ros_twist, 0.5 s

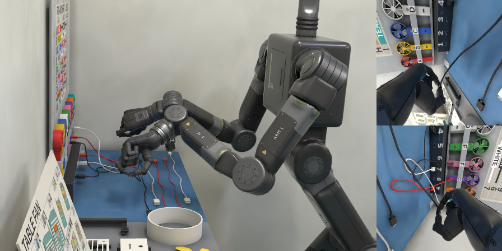R 505 -310 101, 29 -71 -64, 92 38 0, 5, tips 17 33 106, 20 60 108, 7 46 62, -10 44 56, -22 42 51. L 501 139 101, 17 75 -64, -98 21 0, 2, tips 18 -35 106, 18 -59 108, 7 -45 62, -10 -44 55, -22 -43 50. Base. Camera 558 1607 601, -14 -96 -23, -99 13 6

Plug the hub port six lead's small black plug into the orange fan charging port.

right_twist: {linear: {x: 0.013, y: -0.004, z: -0.008}, angular: {x: 0.00, y: 0.01, z: 0.00}}
right_gripper: {position: 0.000}
right_thumb: {thumb_x: 0.000, thumb_y: 0.000, thumb_z: 0.000}
right_index: {index_x: 0.000, index_y: 0.000, index_z: 0.000}
right_middle: {middle_x: 0.000, middle_y: 0.000, middle_z: 0.000}
right_ring: {ring_x: 0.000, ring_y: 0.000, ring_z: 0.000}
right_little: {little_x: 0.000, little_y: 0.000, little_z: 0.000}
left_twist: {linear: {x: 0.013, y: -0.004, z: -0.007}, angular: {x: 0.00, y: 0.01, z: 0.00}}
left_gripper: {position: 0.000}
left_thumb: {thumb_x: 0.000, thumb_y: 0.000, thumb_z: 0.000}
left_index: {index_x: 0.000, index_y: 0.000, index_z: 0.000}
left_middle: {middle_x: 0.000, middle_y: 0.000, middle_z: 0.000}
left_ring: {ring_x: 0.000, ring_y: 0.000, ring_z: 0.000}
left_little: {little_x: 0.000, little_y: 0.000, little_z: 0.000}
cmd_vel: {linear: {x: 0.158, y: -0.062}, angular: {z: -0.321}}
